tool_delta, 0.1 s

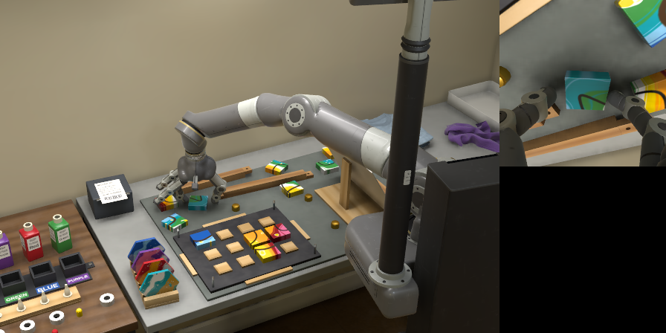R -162 1323 1969, 1 98 21, -100 0 6, 67, tips 0 -46 176, 30 125 157, 0 44 178, -30 125 157. Base. Camera 1363, 0 52 85, 100 1 0

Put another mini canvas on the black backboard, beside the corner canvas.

R501502502500500500501t500500500i500500500r500500500
